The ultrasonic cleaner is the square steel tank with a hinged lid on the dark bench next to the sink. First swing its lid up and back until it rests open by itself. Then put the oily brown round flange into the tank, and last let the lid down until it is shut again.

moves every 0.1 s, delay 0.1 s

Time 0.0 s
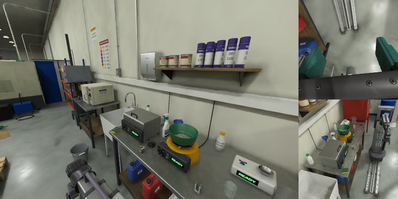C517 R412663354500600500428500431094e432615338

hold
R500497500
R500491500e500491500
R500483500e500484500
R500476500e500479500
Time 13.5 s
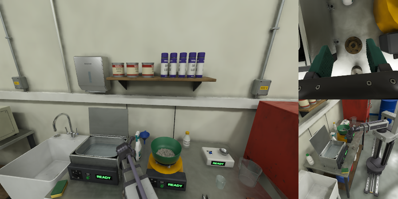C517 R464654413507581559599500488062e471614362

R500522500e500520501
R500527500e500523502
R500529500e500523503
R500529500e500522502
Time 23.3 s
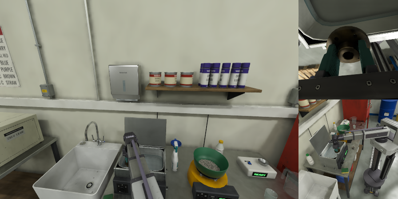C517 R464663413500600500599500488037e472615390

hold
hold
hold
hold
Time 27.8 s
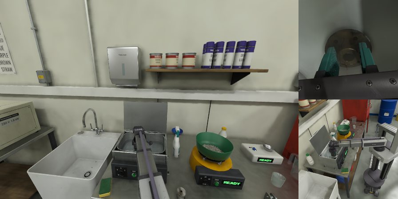C517 R477663435500600500488500401037e482615411

hold
R500501500500500500519
hold
hold
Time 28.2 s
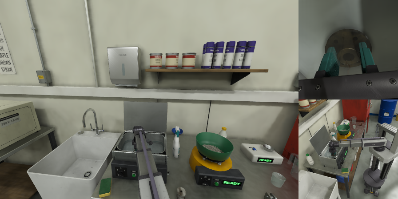C517 R477663436500600500488500401037e482615411

hold
hold
hold
hold
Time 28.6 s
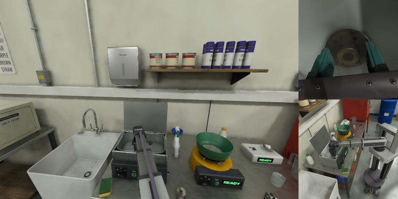C517 R477663436500600500488500401056e482615411

hold
R500499500
R500494500e500494499
R500485500e500485499
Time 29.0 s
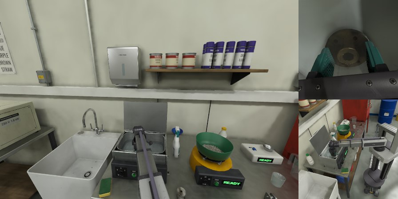C517 R477663436500600500488500401056e482615411

R500477500e500479499
R500472500e500477499
R500471500e500477499
R500471500e500478499
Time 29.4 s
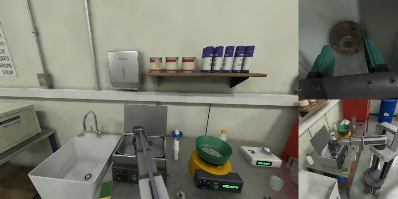C517 R477663436500600500488500401056e482616411

R500473500e500478499
R500480500e500480499
R500489500
hold
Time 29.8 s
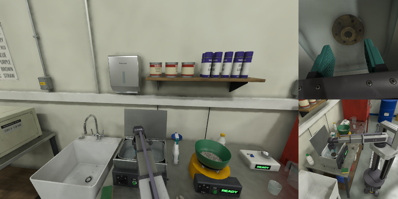C517 R477663436500600500488500401056e482615411

hold
hold
hold
R503499503502496489500
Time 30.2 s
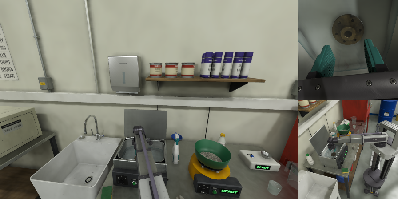C517 R477663436500600500488500401056e482615411

R506496506503493478500
R504492508503492473500
R502488509504491473503
R498483511504491472500
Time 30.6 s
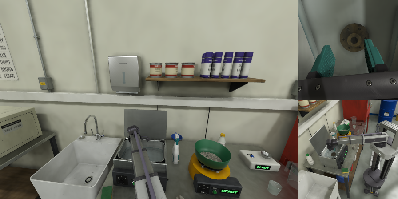C517 R478661438529596505499506400056e473615412

R494478513504491472500
R488475514504492472500
R483471515504492472505
R475468516503492473500
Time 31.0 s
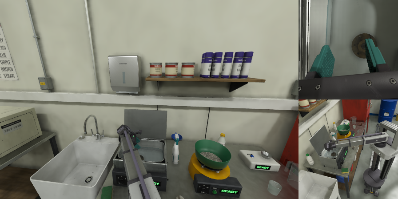C517 R475652444562577516514509401061e457615413

R468467517503492474500
R462467516503492476500
R459468516503493478500
R457468515503494479500
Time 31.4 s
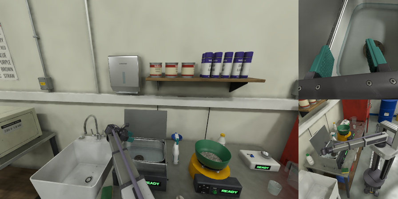C517 R461639450583550527528505404061e436615415

R458466515503493478503
R463462516504492476500
R469459518504492475500
R480462527504493477500
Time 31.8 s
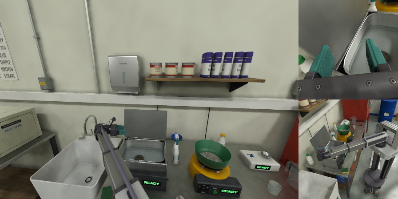C517 R445624457590520538539499408064e416615418

R490466537503494479500
R497473543502495484500
R502481543502496488495
R514489533
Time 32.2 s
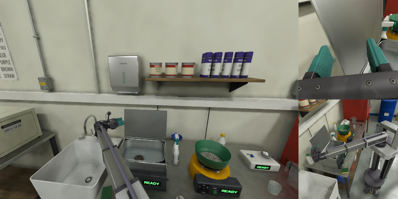C517 R441612473589495545544491411064e411615428

R524495521501499497487
R524497507503500499500
R516497494506500501482
R507495482510500502500
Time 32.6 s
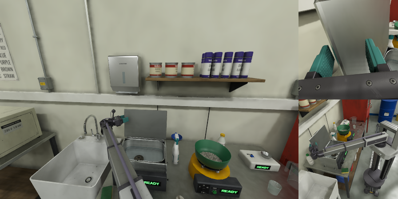C517 R449610480589490545545493411055e417615436

R502494474513500502500
R501494470514498504500
R498497469515497506500
R497499471515496507500
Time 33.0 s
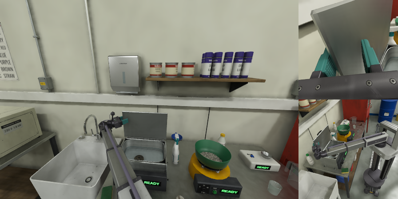C517 R449608469588486545547511412046e420615428

R496499473515494508500
R495499475516492508503
R495497477515492507504
R495496479515491506500
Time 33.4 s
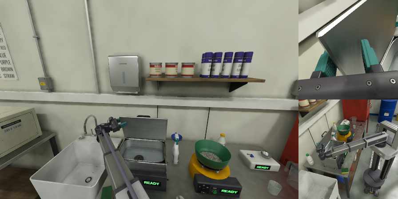C517 R448608459586486550551533421046e420615414

R495496481514490506504
R495497481513489507500
R496498482512488508500
R497499483511488508500
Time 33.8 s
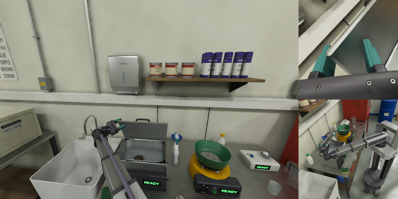C517 R445606449578482560558556441052e422615401

R498500484510488509500
R498500484510487509500
R499500485510487509500
R500500485509487510500
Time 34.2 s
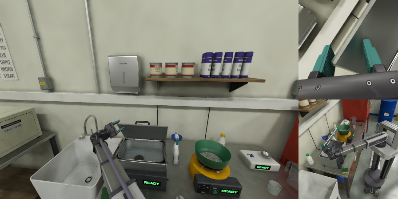C517 R444606442568482571559572462052e426615389

R502501486508487510500
R504502485507487511500
R506503485506487511497
R508504486505487512500
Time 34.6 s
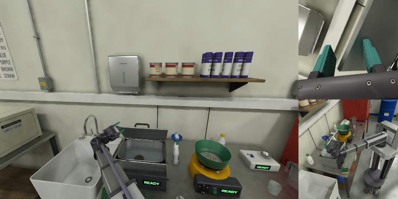C517 R445607436556484581551584482052e432615378

R511507487503488513493
R512508488502488514500
R513509490501488514489
R515510490500488514500
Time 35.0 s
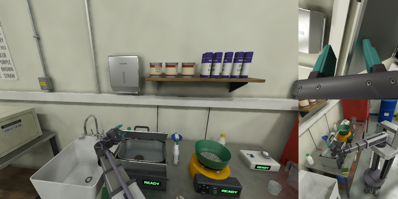C517 R450609430543489590535593494048e442615368

R518510489499488514491
R525511486498489515500
R533513484496490515493
R540517483493492513500
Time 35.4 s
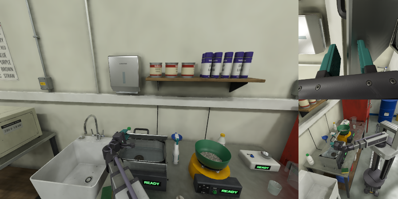C517 R458614425528498596515599497030e456615359

R544521484490495511492
R543525484487496508500
R538525485486496506500
R523516491491498503500
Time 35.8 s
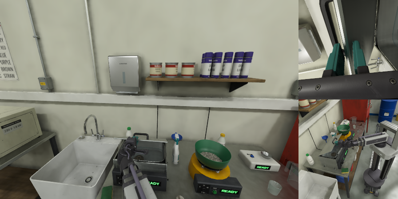C517 R476623418519517597501598483019e476615349

R508507497496500501500
hold
hold
hold
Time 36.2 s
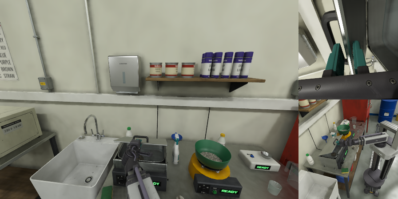C517 R480626416517523596499597477020e481615347

hold
R501507503496499501500
R502513505492497503500
R502516506491496504500
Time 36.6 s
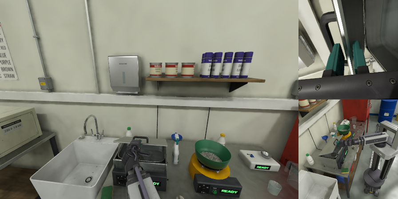C517 R480628417516527595498596473020e482615347

R501515505491497504505
R501512502493498502500
R500510499494498501520
R499515493491499501500
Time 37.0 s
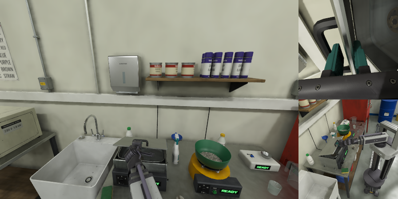C517 R481633418511539592495592462027e484615350

R499521487487500502514
R498523485485500502500
R498522485485500502500
R499521486485500502500
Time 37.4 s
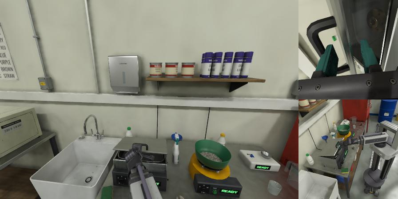C517 R480642413509555583494583445044e484615349

R499521487484500502500
R499519489485500502500
R499517491486500502500
R499514493488500501500
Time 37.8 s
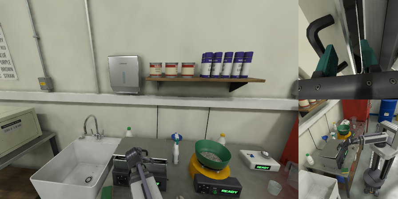C517 R479650408507572569492569428044e484615350

R499511494490500501500
R500509495492500501500
R500506496494500501500
R500503495
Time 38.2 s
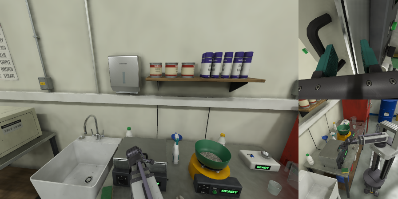C517 R479654405506582558491558419044e484615353

R500500494
hold
hold
hold
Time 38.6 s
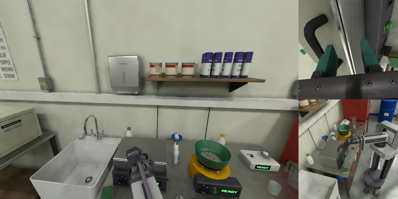C517 R479655404506582557491557418045e485615353

R494500485500500500504
R486500471500500500517
R474499472
R463500481500500500529
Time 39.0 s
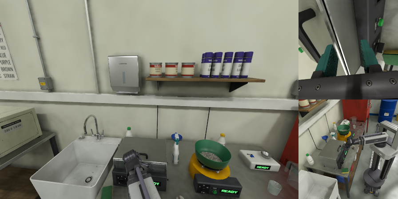C517 R476655397506582557491557418045e483615347

R455501485
R454500485500500500530
R453500482
R454500479500500500522
